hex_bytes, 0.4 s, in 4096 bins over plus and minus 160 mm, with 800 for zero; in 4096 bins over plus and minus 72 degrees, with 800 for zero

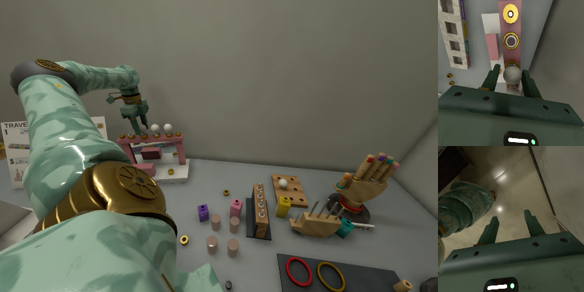R 416 420 -274, -1 100 0, 89 0 -46, 54. L -340 325 612, 0 100 0, 19 0 98, 45. Base. Head 58 34. Camera 564, 0 56 83, 100 0 0

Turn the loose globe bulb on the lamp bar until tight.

8008008008008008008137FE7F77F680280271B962800800800800800
